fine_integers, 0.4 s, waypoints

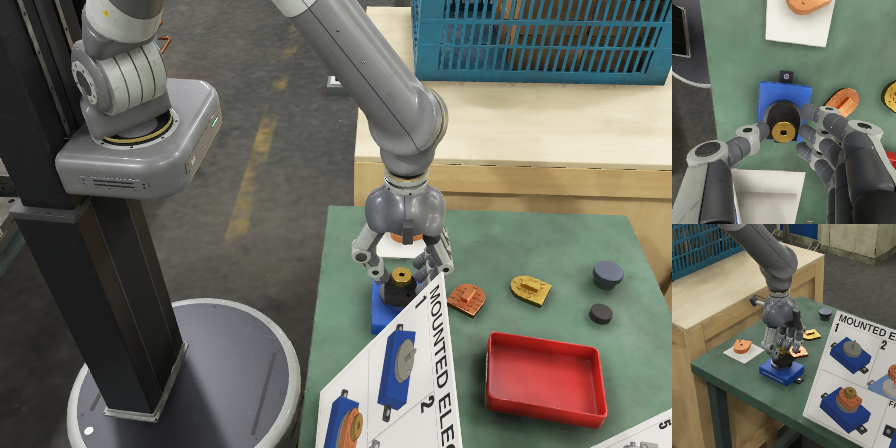R 535 -163 912, 3 1 -100, 99 12 3, 39, tips 0 -32 176, 30 30 178, 0 30 178, -30 29 178. Base. Camera 535 -818 1586, -12 74 -66, 99 14 -2
53510,-16341,91205,20693,23430,365,3925,0,-3219,17551,3034,2953,17798,0,3035,17790,-3034,2932,17784,0,0,0

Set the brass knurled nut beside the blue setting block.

53517,-16306,91158,20616,23501,360,2186,0,-2314,17550,3034,2453,17798,0,2035,17790,-3034,2532,17784,13,0,2
